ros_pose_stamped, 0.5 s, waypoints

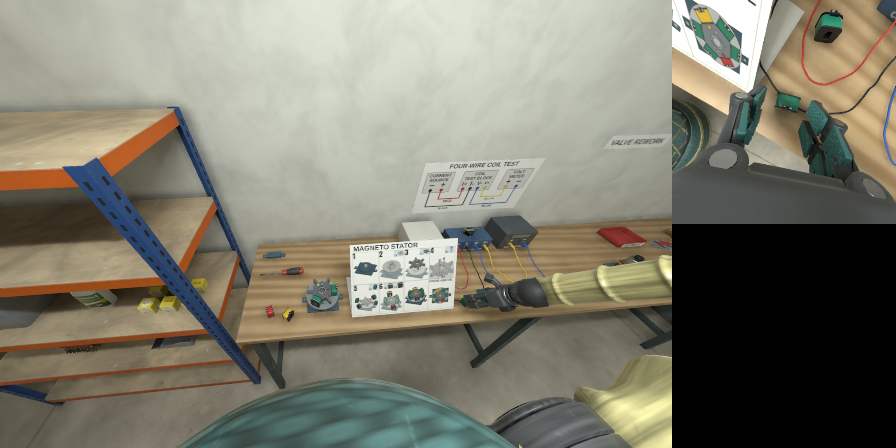R 470 -646 84, 46 9 -89, 17 -99 -1, 54. Base. Camera 132 -19 878, 73 -15 -66, -21 -98 0
pose: {position: {x: 0.4697, y: -0.6463, z: 0.0844}, orientation: {x: -0.968, y: -0.082, z: -0.238, w: 0.024}}
gripper: {position: 0.0544}
base: {forward: 0.0000, left: 0.0000, turn_left: 0.000}

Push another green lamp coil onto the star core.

pose: {position: {x: 0.4680, y: -0.6614, z: 0.0803}, orientation: {x: -0.968, y: -0.083, z: -0.237, w: 0.022}}
gripper: {position: 0.0549}
